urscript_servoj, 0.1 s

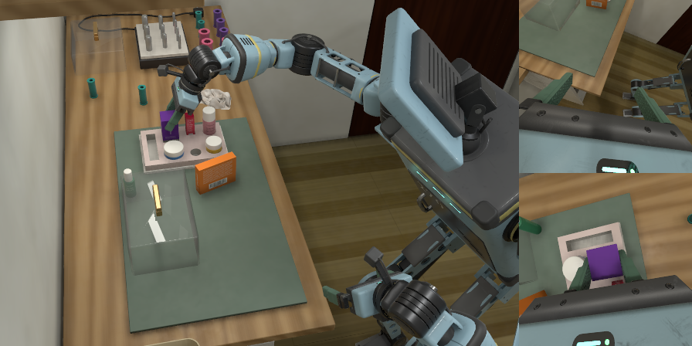R joints 110 81 -67 83 -102 70 18, 565 -631 96, 48 -14 -86, -28 -96 0, 45. L joints 99 40 -37 106 -70 90 -33, 485 119 206, -8 -75 -66, -99 12 -2, 110. Torso joints 306. Base. Camera 1017 597 1155, -38 -61 -70, -87 49 4
servoj([1.9113, 1.4146, -1.1715, 1.4423, -1.7859, 1.2167, 0.3184]) # right
rq_move(150) # right
servoj([1.7338, 0.6909, -0.6418, 1.8474, -1.2274, 1.5625, -0.5687]) # left
rq_move(0) # left
set_torso([0.306])
set_base([0.000, 0.000, 0.0000])

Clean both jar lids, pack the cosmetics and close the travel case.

servoj([1.8993, 1.4179, -1.1755, 1.4478, -1.7865, 1.2016, 0.3237]) # right
rq_move(156) # right
